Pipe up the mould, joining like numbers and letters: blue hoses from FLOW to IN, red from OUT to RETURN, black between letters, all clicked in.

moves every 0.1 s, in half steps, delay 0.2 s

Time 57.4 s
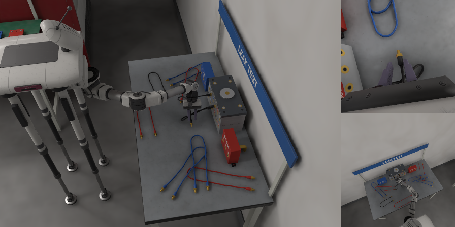C550 R524893570503593464400500492029e445825546

R496524489514494503500
R501524489
R501520489
R500512496
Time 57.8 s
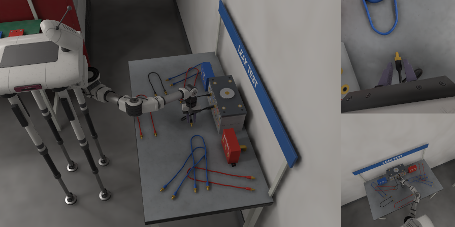C550 R523897567503597476401500488029e442828540

hold
R500500500
hold
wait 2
R499496502490504497500
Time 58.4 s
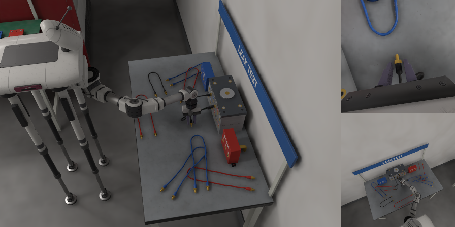C550 R523899567503597476401500488029e442829540

R499492502479508497500
R499490502477508498500
R498492504480508499500
hold
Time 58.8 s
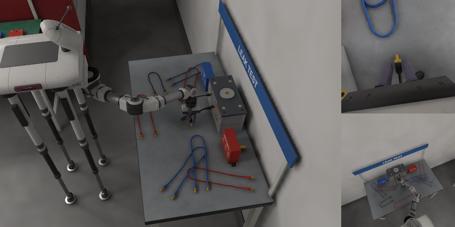C550 R523897567503593465400500492029e444826543

R500500500496502500500
R499500497
hold
hold
